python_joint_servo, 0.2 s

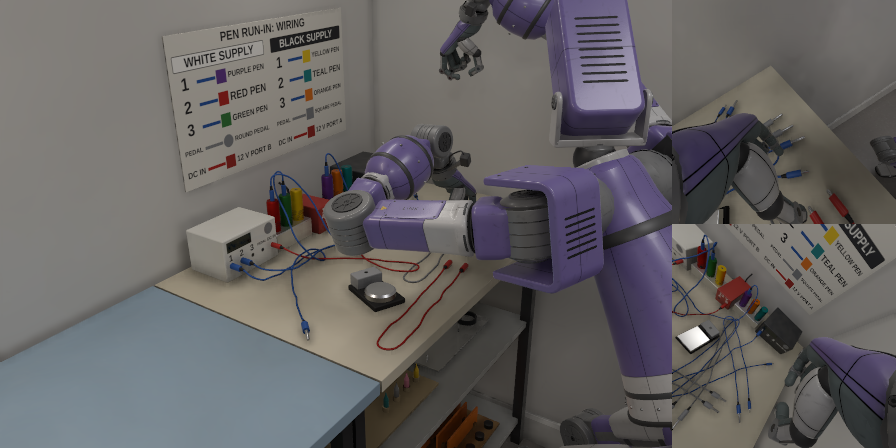R joints 162 18 -92 49 97 -103 7, 598 -148 1158, -22 -27 -94, 90 30 -30, 13, tips 17 27 106, 18 67 107, 6 43 74, -10 40 66. L joints 114 34 -69 113 92 -82 6, 430 15 873, -19 17 -97, -25 94 22, 46, tips 15 -4 124, 15 -88 124, 6 -44 74, -10 -40 66. Torso joints 274. Base. Camera -523 930 1456, 78 -48 -40, -54 -84 -5
right.servo_j([2.833, 0.317, -1.601, 0.849, 1.700, -1.790, 0.125])
right.gripper.move(0.013)
right.move_thumb(0.017, 0.027, 0.106)
right.move_index(0.018, 0.067, 0.107)
right.move_middle(0.006, 0.043, 0.074)
right.move_ring(-0.010, 0.040, 0.066)
left.servo_j([1.998, 0.598, -1.201, 1.974, 1.614, -1.435, 0.098])
left.gripper.move(0.046)
left.move_thumb(0.015, -0.004, 0.124)
left.move_index(0.015, -0.088, 0.124)
left.move_middle(0.006, -0.044, 0.074)
left.move_ring(-0.010, -0.040, 0.066)
torso.move(0.274)
base.move(0.000, 0.000, 0.000)

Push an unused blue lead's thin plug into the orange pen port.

right.move_index(0.018, 0.066, 0.107)
left.servo_j([1.966, 0.614, -1.195, 1.971, 1.587, -1.391, 0.063])
left.gripper.move(0.032)
left.move_thumb(0.016, -0.015, 0.108)
left.move_index(0.016, -0.077, 0.107)
left.move_ring(-0.010, -0.039, 0.066)
